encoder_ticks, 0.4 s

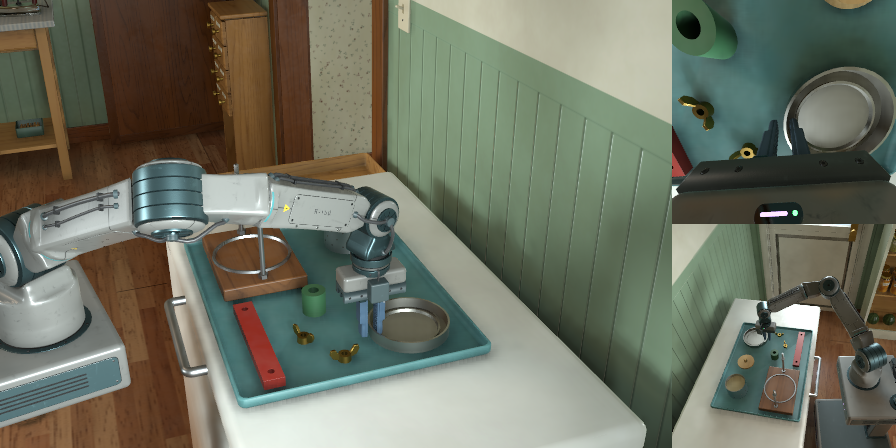R joints -114 -62 -116 89 -58 68 -70, 559 -277 28, -1 0 -100, 98 -18 -1, 16. Torso joints 542. Camera -45 -1282 826, 42 79 -45, 88 -48 -2
754,1343,725,3057,1383,2823,1247,16,542

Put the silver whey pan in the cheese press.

754,1342,725,3056,1382,2823,1247,0,542
